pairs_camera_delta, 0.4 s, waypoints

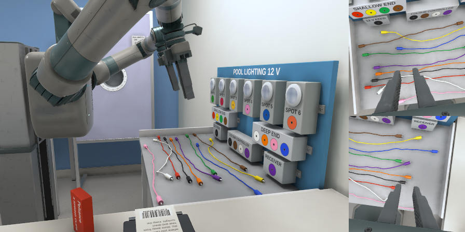R 48 -70 791, 25 94 22, 20 17 -96, 26. L 8 -137 1151, 29 93 23, 20 18 -96, 26. Base. Camera 388, 0 -98 -18

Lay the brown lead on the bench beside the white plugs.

R: position x=+20 y=-10 z=+69 rotation rx=+2.4 ry=+1.8 rz=-9.8 | L: position x=-4 y=+2 z=+17 rotation rx=+1.5 ry=+1.3 rz=-7.3 | base forward=+0 left=+0 turn_left=+0.0
